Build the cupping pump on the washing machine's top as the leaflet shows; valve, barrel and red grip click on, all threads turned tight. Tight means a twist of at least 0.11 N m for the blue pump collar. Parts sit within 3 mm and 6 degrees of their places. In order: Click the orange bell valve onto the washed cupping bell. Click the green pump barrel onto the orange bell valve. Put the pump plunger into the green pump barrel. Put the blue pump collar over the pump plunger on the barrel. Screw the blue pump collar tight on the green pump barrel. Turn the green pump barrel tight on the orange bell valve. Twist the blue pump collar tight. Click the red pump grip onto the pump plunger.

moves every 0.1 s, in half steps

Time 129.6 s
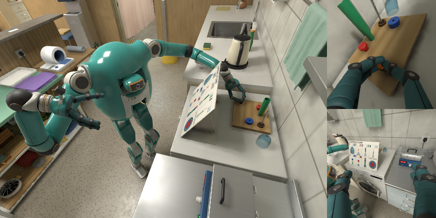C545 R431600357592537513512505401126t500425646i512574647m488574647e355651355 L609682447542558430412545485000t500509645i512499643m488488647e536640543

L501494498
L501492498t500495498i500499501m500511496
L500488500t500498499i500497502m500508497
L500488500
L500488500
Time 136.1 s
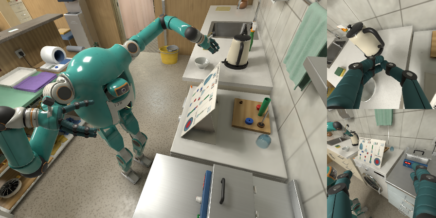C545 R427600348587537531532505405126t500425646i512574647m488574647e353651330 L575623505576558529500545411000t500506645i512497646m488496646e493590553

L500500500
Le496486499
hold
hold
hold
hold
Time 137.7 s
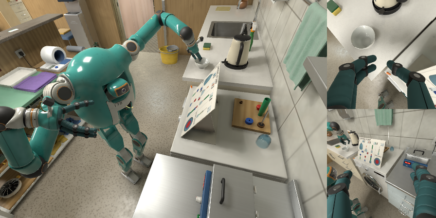C545 R427600348587537531532505405126t500425646i512574647m488574647e353651330 L546640510536587535546516412022t500520646i512481647m488481647e489584555

L452554503473450516500
L458558500472448514500
L463570495469442514500
L470582493468436516500
L484594485466430514500
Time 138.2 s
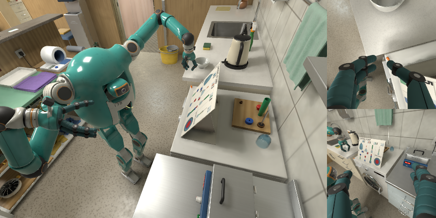C545 R427600348587537531532505405126t500425646i512574647m488574647e353651330 L533659509507598520584505446022t500520646i512481647m488481647e487583556

L498596479469430512500
L508580480476446507500
L513556484486464503500
L510532490493478501500
L506518494496488501500
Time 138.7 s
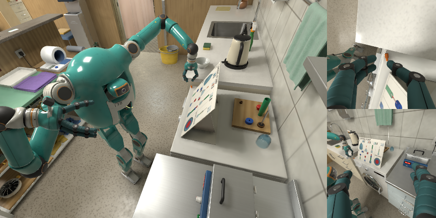C545 R427600348587537531532505405126t500425646i512574647m488574647e353651330 L534678504496600502599505488022t500520646i512481647m488481647e492590555

L503506497497496500500
hold
hold
L500500500
L500502500
L504506499500494500500
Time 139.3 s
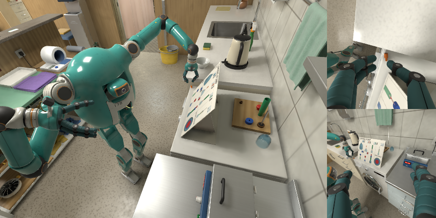C545 R427600348587537531532505405126t500425646i512574647m488574647e353651330 L535679504496600500599504490022t500520646i512481647m488481647e492591555

L508512497500488500500
L511522494500484497500
L513530493500482497500
L510530496
L506528497500496500500
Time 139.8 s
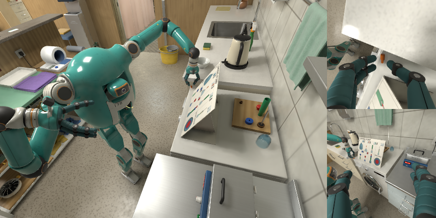C545 R427600348587537531532505405126t500425646i512574647m488574647e353651330 L537685502497600500600503502022t500520646i512481647m488481647e495595554

L503520500
L500514500
hold
hold
hold
L500502500
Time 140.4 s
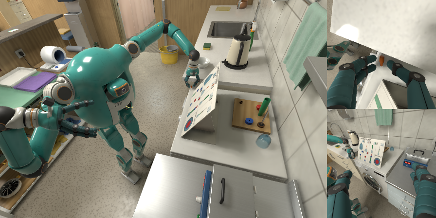C545 R427600348587537531532505405126t500425646i512574647m488574647e353651330 L538688502497600500600503503022t500520646i512481647m488481647e496597553

L501506499
L501510499
L500510500
L500510500
L500510500
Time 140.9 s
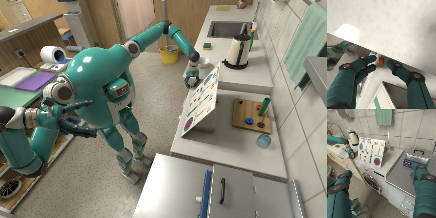C545 R427600348587537531532505405126t500425646i512574647m488574647e353651330 L538690502497600500600503503021t500520645i512481647m488481647e496598553

L500500500
hold
hold
hold
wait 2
L501500501500502508500
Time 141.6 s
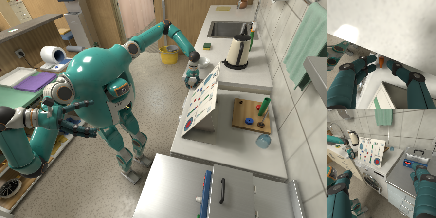C545 R427600348587537531532505405126t500425646i512574647m488574647e353651330 L538690502496600500600504503022t500520646i512481647m488481647e496598553

L501498501499502516500
hold
hold
L500502500501500501500
hold
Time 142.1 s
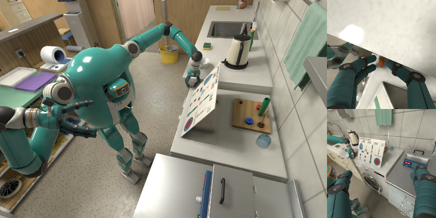C545 R427600348587537531532505405126t500425646i512574647m488574647e353651330 L538690502489599500599511502022t500520645i512481647m488481647e498600552

hold
Lt500496500i500504500m500505500
Lt500495500i500505500m500506500
Lt500495500i500505500m500506500
L499500499t500495500i500505500m500506500
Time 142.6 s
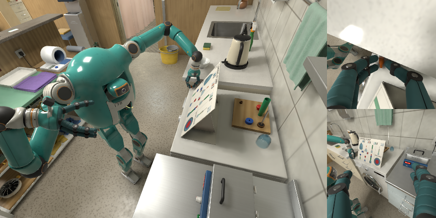C545 R427600348587537531532505405126t500425646i512574647m488574647e353651330 L538690502489599500599511502012t500515645i512486647m488487647e498600552

Lt500495500i500505500m500506500
Lt500495500i500505500m500506500
Lt500495500i500505500m500506500
Lt500498499i500502499m500503499
L501502501t500495497i500504498m500505497
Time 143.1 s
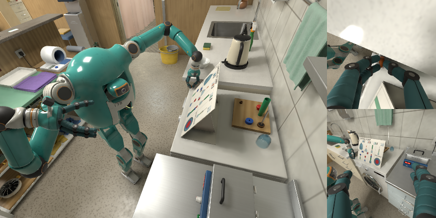C545 R427600348587537531532505405126t500425646i512574647m488574647e353651330 L538690502489599500599511502005t500512646i512489647m488491648e498600552

Lt500492496i500506497m500506496
L500502500
Lt500492497i500506498m500506498
hold
L500502500
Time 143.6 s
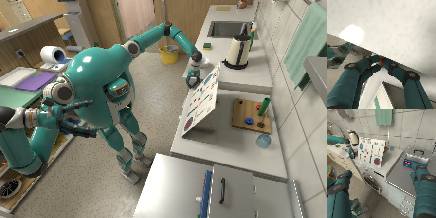C545 R427600348587537531532505405126t500425646i512574647m488574647e353651330 L538690502489599500599511502003t500511645i512489647m488491647e498601552

hold
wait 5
L500498500
L500496500
L500492500
L500488500
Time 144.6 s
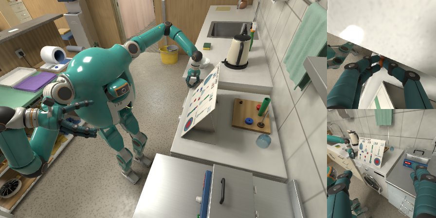C545 R427600348587537531532505405126t500425646i512574647m488574647e353651330 L538689502489599500599511502003t500511645i512489647m488491647e498600552

L500486500
L500484500i500507497
L500482500
L500482500
L500490500
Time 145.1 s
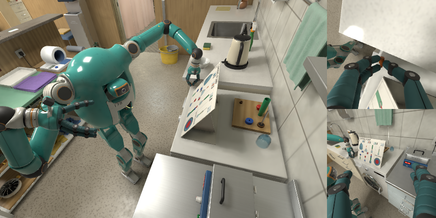C545 R427600348587537531532505405126t500425646i512574647m488574647e353651330 L538685502489599500599511502003t500511645i512489647m488491647e497598552

hold
Lt500495498i500505498m500504498
hold
hold
L504500499
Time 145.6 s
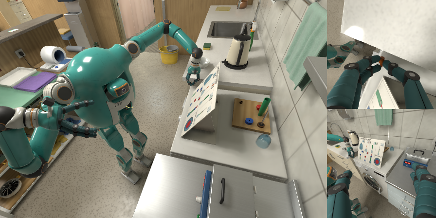C545 R427600348587537531532505405126t500425646i512574647m488574647e353651330 L538684502489599500599511502003t500511645i512489647m488492646e497598552

L508500497
L514500491
L518500490
L521500490
L521500490
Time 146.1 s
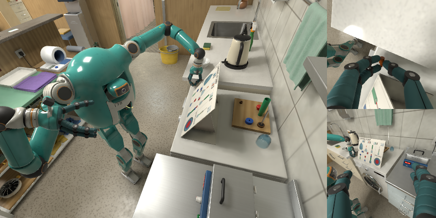C545 R427600348587537531532505405126t500425646i512574647m488574647e353651330 L542684500489599500599511502003t500511645i512489647m488492646e499601550

L521500490m500502499
L521500490
L517500491
L510500496m500504499
Lt500497499m500504499
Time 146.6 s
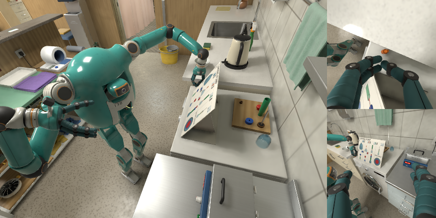C545 R427600348587537531532505405126t500425646i512574647m488574647e353651330 L547684498489599500599511502000t500507643i512494645m488494646e502604548

Lt500501502i500500502m500501501
Lt500500502i500501502m500501501
Lt500499502i500502501
Lt500498499i500501499m500502499
Lt500494497i500504498m500505498
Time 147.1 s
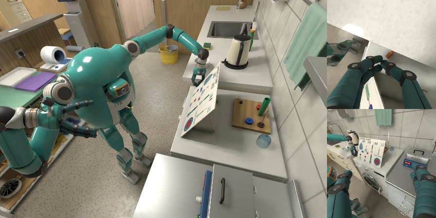C545 R427600348587537531532505405126t500425646i512574647m488574647e353651330 L547684498489599500599511502000t500506645i512495646m488495647e502604548

Lt500493497i500506498m500507498
Lt500496499i500503499m500504499
Lt500499500i500501500m500502500
hold
hold
Lm500502499
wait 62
L503500500500502497500
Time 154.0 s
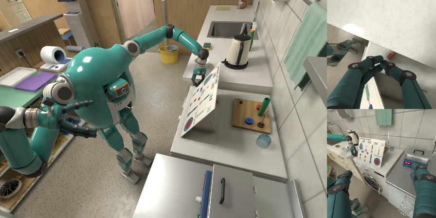C545 R427600348587537531532505405126t500425646i512574647m488574647e353651330 L547684498489599500599511502000t500505645i512496646m488497647e502604548

L506500500t500501500i500499500m500499500
L508500500500504494500t500508500i500492500m500492500
L511500500500508492500t500513500i500487500m500486500
L510502501498508490500t500512500i500488500m500487500
L510506501498508490500
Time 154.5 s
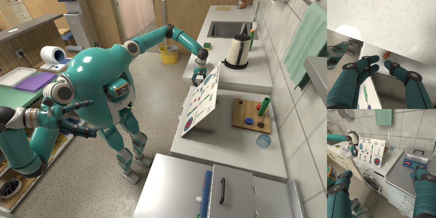C545 R427600348587537531532505405126t500425646i512574647m488574647e353651330 L550684498496600500600504497013t500516645i512485646m488486647e501604548

L510508501500506492500
L507510501501504493500
L504510501500504494500
L503506500
hold
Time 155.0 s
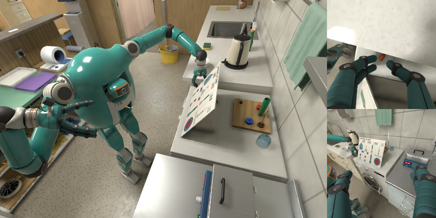C545 R427600348587537531532505405126t500425646i512574647m488574647e353651330 L551687498502600500600498493020t500519645i512482646m488482647e501604549

L501502499
hold
L500500500
hold
L499502501
L500508503
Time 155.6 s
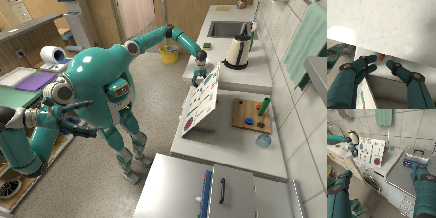C545 R427600348587537531532505405126t500425646i512574647m488574647e353651330 L551687498502600500600498493020t500519645i512482646m488482647e501604549

L501510501
L500510500
L500508500
L500508500
L500508500
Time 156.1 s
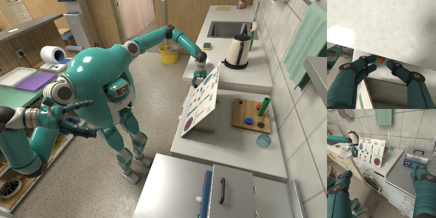C545 R427600348587537531532505405126t500425646i512574647m488574647e353651330 L552690498502600500600498493020t500519645i512482646m488482647e501605548

L500510500
L500510500
L500500500
hold
hold
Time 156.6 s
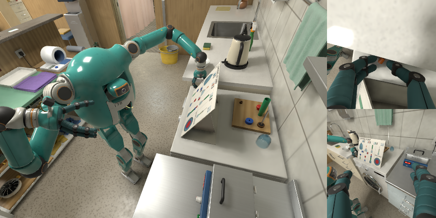C545 R427600348587537531532505405126t500425646i512574647m488574647e353651330 L552690498501600500600499493020t500519645i512482646m488482647e502606548

Lm500499500
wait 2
Lt500497500i500502500m500503500
Lt500496500i500504500m500504500
Lt500496500m500505500
Lt500496500i500504500m500505500
Lt500496500i500504500m500505500
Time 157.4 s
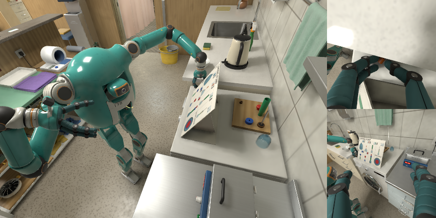C545 R427600348587537531532505405126t500425646i512574647m488574647e353651330 L552690498502600500600498493010t500514645i512486646m488487646e502606548

Lt500496500i500504500m500505500
Lt500496500i500504500m500505500
Lt500496500i500504500m500505500
Lt500501500i500499500m500505500
L500502500t500499499i500501499m500501499
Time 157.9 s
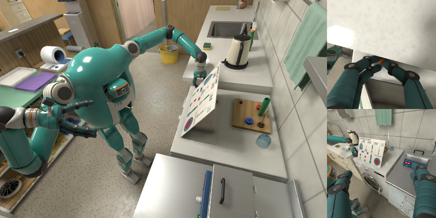C545 R427600348587537531532505405126t500425646i512574647m488574647e353651330 L552690498502600500600498493003t500512646i512489647m488494647e502606548

L500504500t500495498i500504499m500502499
Lt500493497i500505498m500502498
Lt500494498
Lt500496498
hold
Lt500497499
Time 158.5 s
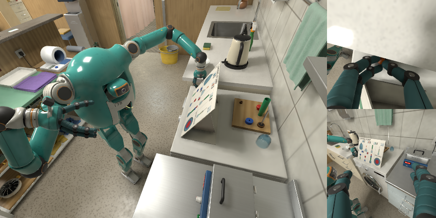C545 R427600348587537531532505405126t500425646i512574647m488574647e353651330 L552690498502600500600498493000t500510645i512489646m488496645e502606548

L500504500
hold
hold
hold
L500498500
L500496500
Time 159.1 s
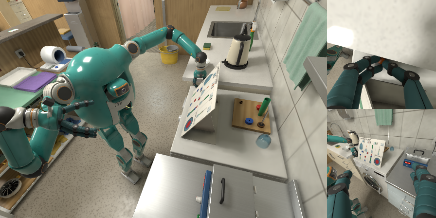C545 R427600348587537531532505405126t500425646i512574647m488574647e353651330 L552690498501600500600499493000t500510645i512489646m488496645e502606548

L499492499
L499490496
L499490493
L497492492
L497494494
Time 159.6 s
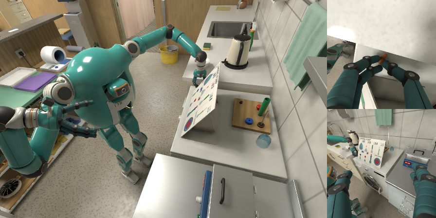C545 R427600348587537531532505405126t500425646i512574647m488574647e353651330 L551688497502600500600498493000t500510645i512489646m488496645e502605548

L500498497
hold
hold
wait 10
L499488501
L500474503
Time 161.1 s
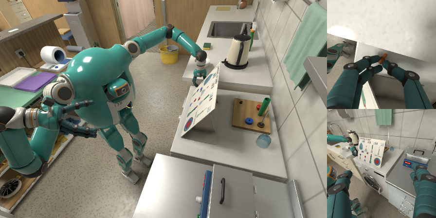C545 R427600348587537531532505405126t500425646i512574647m488574647e353651330 L551686497502600500600498493000t500510645i512489646m488496645e501604548

L499452504500500497500
L496434507500498497500
L490416510497496497500
L485406510496494496500
L483402509497492494500
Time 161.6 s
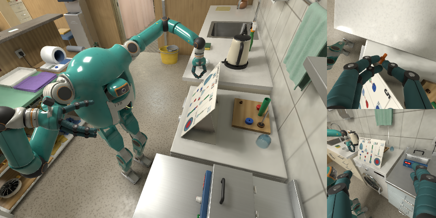C545 R427600348587537531532505405126t500425646i512574647m488574647e353651330 L549665499506600498600494496000t500510645i512489646m488496645e495593552

L485402507497492494500
L486400509497490494500
L489400509496490493500
L490402507496490493500
L493400507496488493500
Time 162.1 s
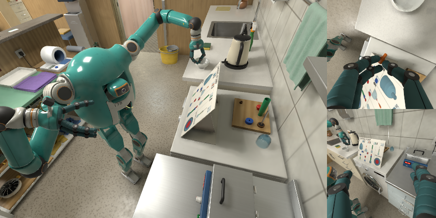C545 R427600348587537531532505405126t500425646i512574647m488574647e353651330 L546637501513599496599487506000t500510645i512489646m488496645e486582556

L500402503496486490500
L506406500494484489500
L511422497493484487500
L515444493494486489500
L515468493496488493500
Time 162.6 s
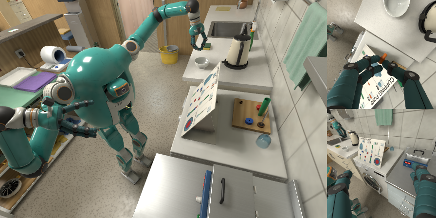C545 R427600348587537531532505405126t500425646i512574647m488574647e353651330 L548616500524597493595477521000t500510645i512489646m488496645e484580557

L513486496497492494500
hold
L501498499
hold
hold
hold
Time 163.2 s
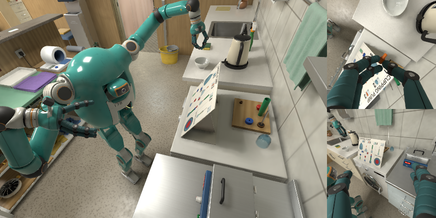C545 R427600348587537531532505405126t500425646i512574647m488574647e353651330 L550615500526596493594476523000t500510645i512489646m488496645e485580556

B501501494
B504503484
B507505473
B510506463
B513508453
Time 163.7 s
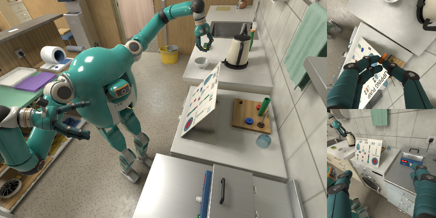C545 R422600346590537524524505403126t500425646i512574647m488574647e347651334 L556615488526596491596476516000t500510645i512489646m488496645e496580549

B515509445
B516511437
B518511431
B519512427
B520512424
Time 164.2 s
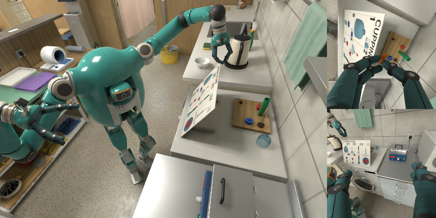C545 R407600343593537502500505400126t500425646i512574647m488574647e331651349 L571615447523596485597476492000t500510645i512489646m488496645e528581521

B520512424
B521512423
B520512425
B518512429
B517511436
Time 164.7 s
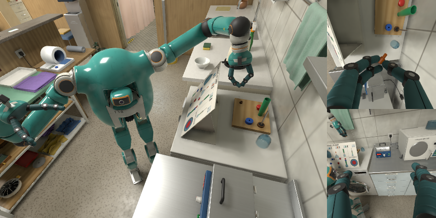C545 R388600343589537475471505404126t500425646i512574647m488574647e317651371 L576615396517596479590476465000t500510645i512489646m488496645e555581479

B515510442
B513508449
B511507459
B508505470
L500500502 B505503480
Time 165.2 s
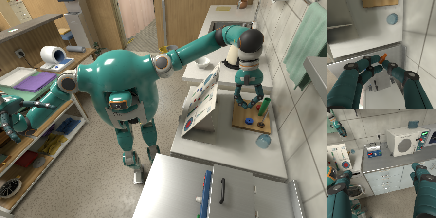C545 R377600346583537460455505411126t500425646i512574647m488574647e311651386 L571615364513596476583476449000t500510645i512489646m488496645e566581450

B502501491
hold
hold
hold
hold
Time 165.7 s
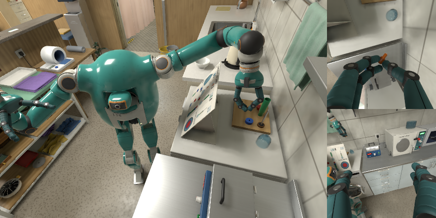C545 R375600347583537458453505412126t500425646i512574647m488574647e311651388 L570615362513596476582476448000t500510645i512489646m488496645e566580448

L506506506500496502500
L515514515502490504500
L525528529504482506500
L535542539504474508500
L542556547506470510500
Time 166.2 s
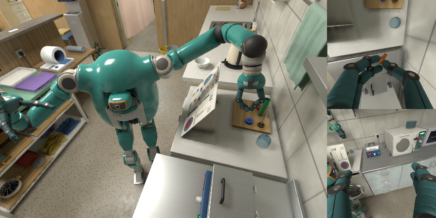C545 R375600347583537458453505412126t500425646i512574647m488574647e311651388 L575621368512597480589481459000t500510645i512489646m488496645e564576453

L542566553506466510500
L540572555506464510500
L536576553506466510500
L530580551508470508500
L528582549508470508500
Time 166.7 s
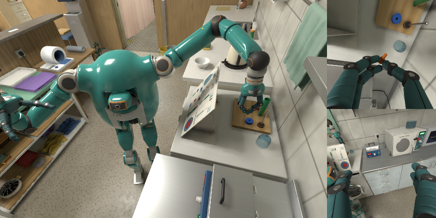C545 R375600347583537458453505412126t500425646i512574647m488574647e311651388 L585642383507599490599491488000t500510645i512489646m488496645e559571459

L524584547506470508500
L522584547506472506500
L518586547506474504500
L516584543506476504500
L511570534506480504500
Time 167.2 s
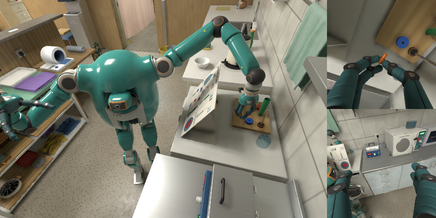C545 R375600347583537458453505412126t500425646i512574647m488574647e311651388 L591665396503600498599497515000t500510645i512489646m488496645e560572458

L509552524504484502500
L505532516502490502500
L502516510
L500508504500498500500
Li500506498
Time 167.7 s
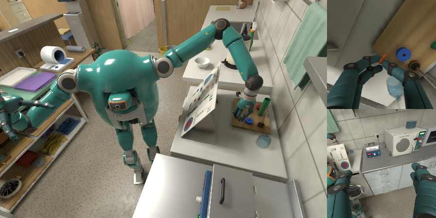C545 R375600347583537458453505412126t500425646i512574647m488574647e311651388 L592674400502600500597499523000t500510645i512489646m488496645e562574456

hold
hold
L500504498
L500510498502502500500
L502518498
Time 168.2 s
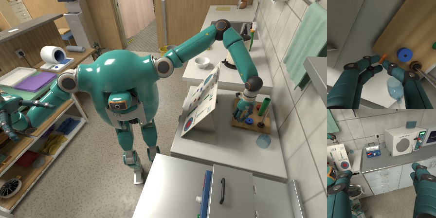C545 R375600347583537458453505412126t500425646i512574647m488574647e311651388 L592675400501600501597498522000t500510645i512489646m488496645e562575455

L502524496500504500500
L502528496
L500526498
L500524500
L500522500
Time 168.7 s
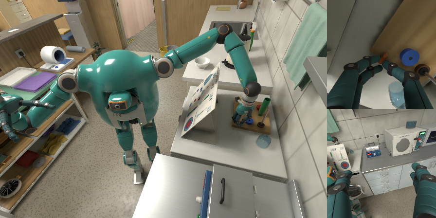C545 R375600347583537458453505412126t500425646i512574647m488574647e311651388 L592682399501600501598499521000t500510645i512489646m488496645e565579453

L500516500
L500508500
L500504500
hold
hold
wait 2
